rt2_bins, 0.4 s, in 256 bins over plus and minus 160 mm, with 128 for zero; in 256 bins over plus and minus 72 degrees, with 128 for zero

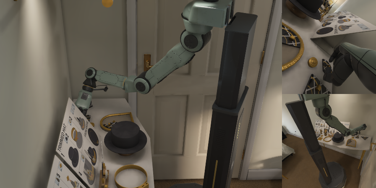R 677 108 49, 22 15 -96, -27 96 8, 10, tips 22 35 128, 23 77 131, 8 52 89, -13 48 79. Base. Camera -351 1535 1307, 35 -77 -53, -91 -42 0

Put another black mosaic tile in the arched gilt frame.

0 146 153 116 127 130 121 231 128 128 128 128 128 128 128 128 128 128 128 128 128 128 128
